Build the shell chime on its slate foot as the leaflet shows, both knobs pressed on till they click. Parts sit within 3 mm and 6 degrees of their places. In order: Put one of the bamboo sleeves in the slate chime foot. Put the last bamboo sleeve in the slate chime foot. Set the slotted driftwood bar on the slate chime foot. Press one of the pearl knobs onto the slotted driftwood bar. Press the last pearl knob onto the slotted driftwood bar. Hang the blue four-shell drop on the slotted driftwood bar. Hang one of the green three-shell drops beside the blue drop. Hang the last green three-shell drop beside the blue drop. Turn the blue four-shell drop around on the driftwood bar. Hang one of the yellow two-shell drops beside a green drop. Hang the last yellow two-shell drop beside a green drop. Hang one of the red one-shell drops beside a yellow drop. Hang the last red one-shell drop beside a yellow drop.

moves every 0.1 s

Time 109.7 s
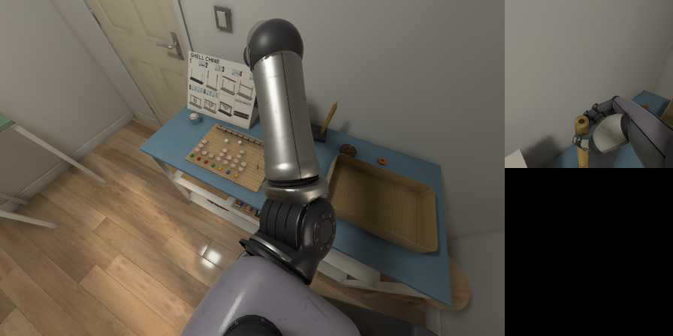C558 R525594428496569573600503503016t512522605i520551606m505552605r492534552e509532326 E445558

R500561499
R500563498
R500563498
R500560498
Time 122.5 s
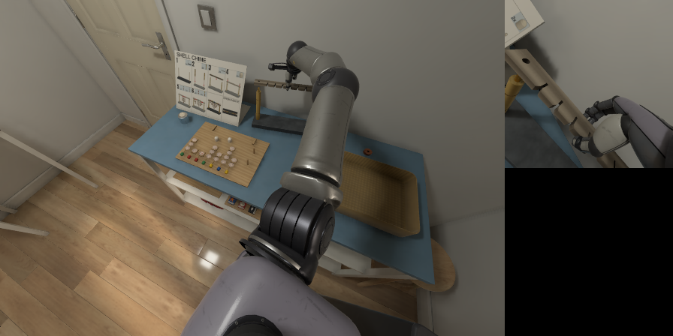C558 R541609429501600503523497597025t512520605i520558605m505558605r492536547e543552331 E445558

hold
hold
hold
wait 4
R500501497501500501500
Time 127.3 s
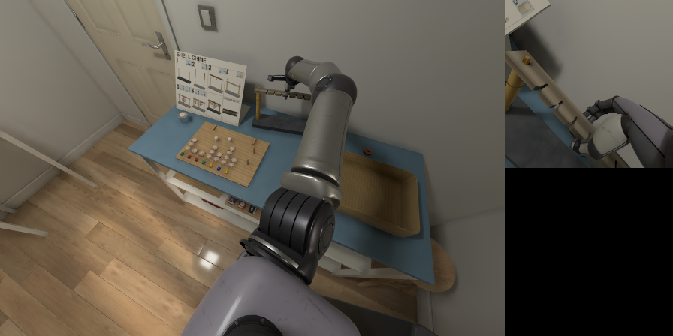C558 R541619428499600505525495597037t512514605i520564606m505564605r492535549e544555331 E445558

Rr500499505
Rr500499504
R500495498t500496500i500504500m500504500r500499504
R500487498
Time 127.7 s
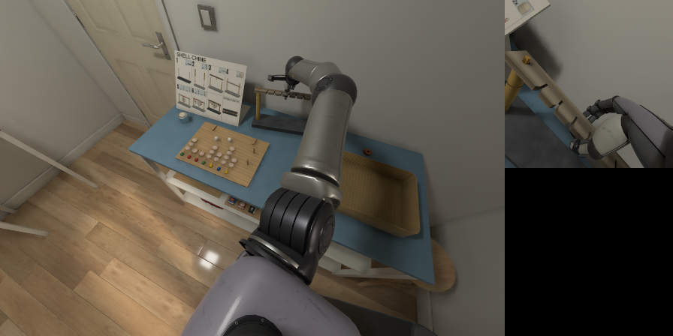C558 R541619428499600505525495597039t513513605i520565605m505565605r492534554e544555331 E445558

R500479498
R499474498
R499477498
hold
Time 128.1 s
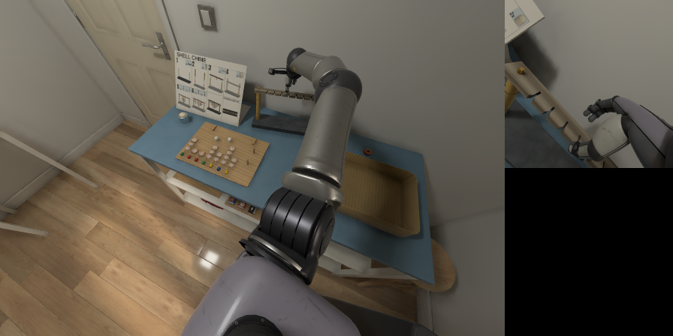C558 R541612428499600506525495597045t512510604i520568605m505569605r492534555e545552330 E445558

hold
R500497499
hold
hold
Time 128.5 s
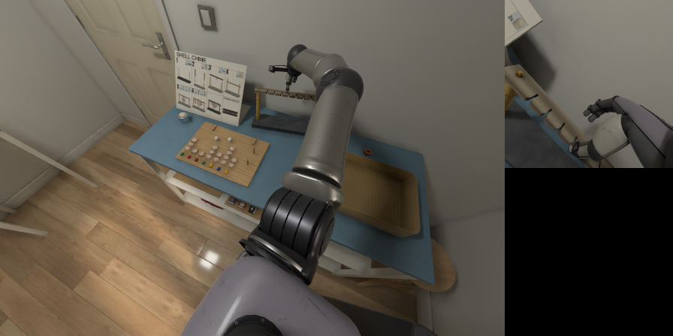C558 R541610428499600505525495597045t512510604i520568605m505569605r492534555e545552330 E445558

R499499498
Rt500498500i499503500m500496499
Rt500491501i497510501m499485491
Rt500484500i495516500m499473476
Rt500482499i495516499m500473464
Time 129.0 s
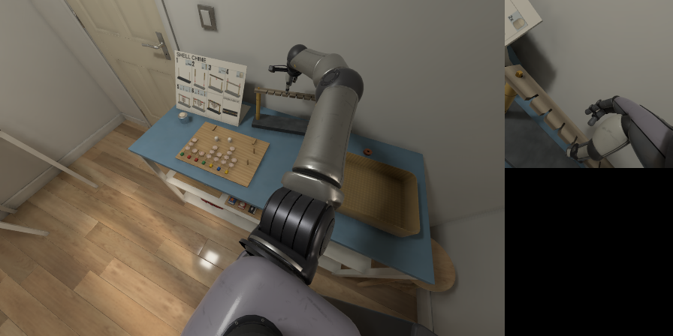C558 R541610428499600505525495597051t512502605i518579606m505553596r492534555e545552330 E445558

Ri495510497m500485469
Ri498505498m500494484
Ri498503499m501499493
Rm501499496
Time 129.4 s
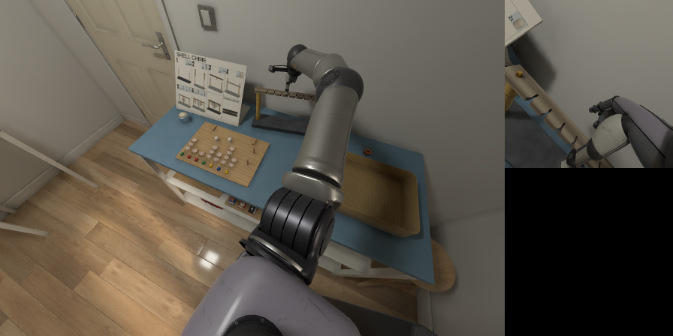C558 R541610428499600505525495597059t512490603i514586605m505537566r492534555e545552330 E445558

hold
R496496499501501500500t501509501i500494501
R480485499503505503500t501516501i500488501
R462474498505510505500t500515501i500489501e479473499
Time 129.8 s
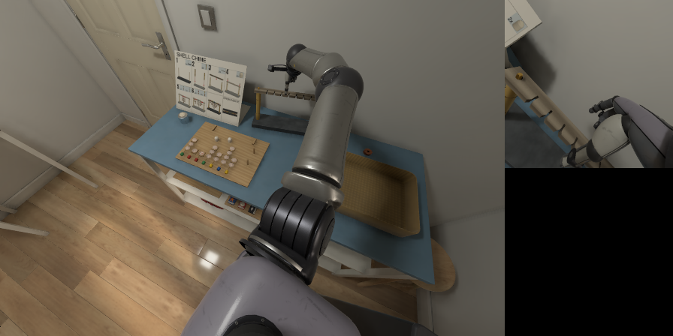C558 R540609428499600506526494596049t513498604i513582605m505537563r492534555e544551330 E445558

R448470496507514507500t500512500i500488500
R441473492507516508500t500512500i500488500
R438481488508517509500t500506500i500488500
R437491484508517509500t500505500i500495500
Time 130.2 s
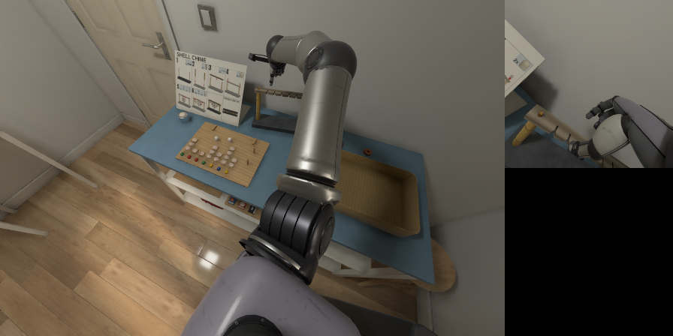C558 R522600427492599515543490590027t513512605i513567605m505536563r492534555e534539329 E445558

R438502479508517509500i500497500
R439513474508517509500t500502500e445479492
R444523470508517509500i500495500e441485491
R448530468508517510500t501509499i501489498m500500498r500500498e439493490
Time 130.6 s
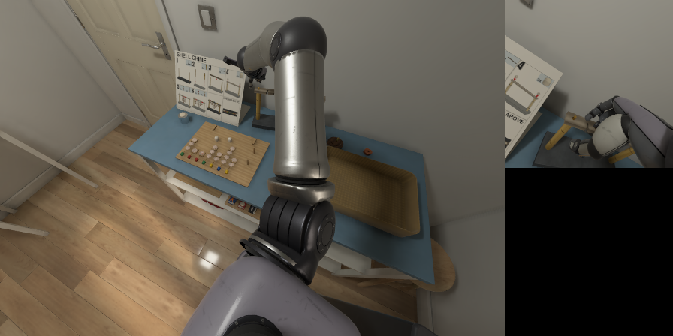C558 R501603421487596527560486579023t513514605i513564605m505536563r492534555e516531326 E445558

R454537467508517510500t500504500i500496500m500500499r500500499
R458542466508517510500t500499500i500503500r500500501
R463546466508517509500t499496500m500500501r500500501
R466548465508517509500
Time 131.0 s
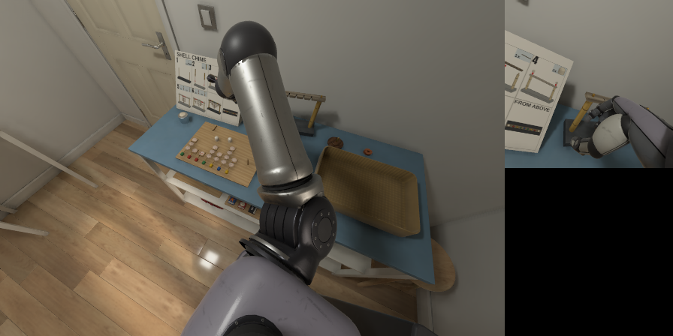C558 R486616410483591538576487564020t513516604i513562605m505536562r492534555e496533323 E445558

R470551465508517509500
R473553465508517509500e453534491
R477555466508517509500
R481555467508517509500
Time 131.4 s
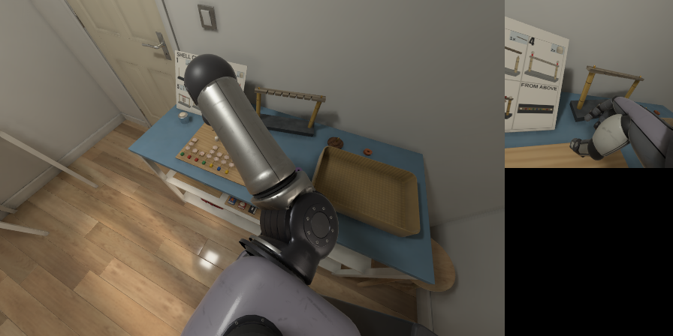C558 R477634400483585550588490547022t512515604i513563605m505536562r492534555e480543320 E445558

R488554469508516509500
R494548473507514508500
R498533482
R500516490502505503500
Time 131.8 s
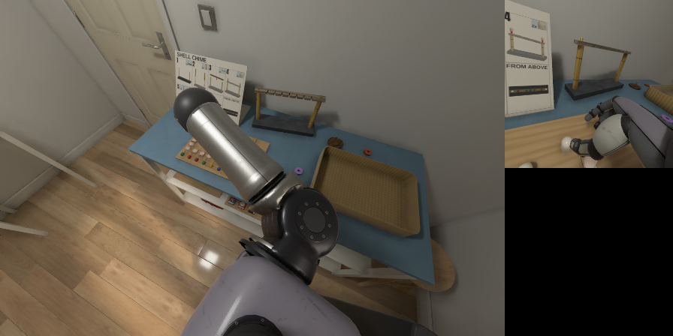C558 R474650391485579559595495532022t512515604i513563605m505536562r492534555e473556319 E445558

hold
hold
R501499499
hold
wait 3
